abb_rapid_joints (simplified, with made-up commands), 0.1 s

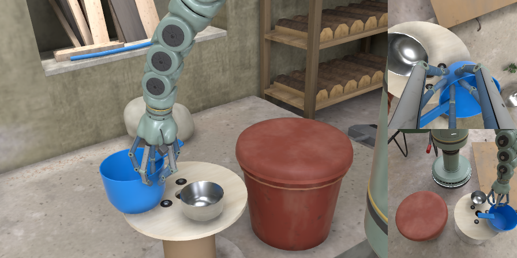R joints -17 31 -9 12 -12 9 28, 577 291 404, 23 7 -97, 93 28 24, 28, tips 0 -21 191, 18 -6 192, 11 16 192, -11 16 192, -18 -6 192. Torso joints 41. Camera -247 616 969, 79 -43 -45, -51 -86 -7
MoveAbsJ [-16.8,31.2,-9.2,11.6,-12.0,9.0,28.5], v10, fine, tool0;
g_MoveTo 27.6;
Set_thumb [0.0,-20.9,191.1];
Set_index [17.5,-5.7,191.6];
Set_middle [11.5,15.8,191.6];
Set_ring [-11.5,15.8,191.6];
Set_little [-17.8,-5.8,191.6];
Set_torso [40.9];

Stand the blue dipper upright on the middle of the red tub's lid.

g_MoveTo 19.3;
Set_thumb [0.0,-16.9,191.1];
Set_index [12.5,-3.7,191.6];
Set_middle [8.5,11.8,191.6];
Set_ring [-8.5,11.8,191.6];
Set_little [-12.8,-3.8,191.6];
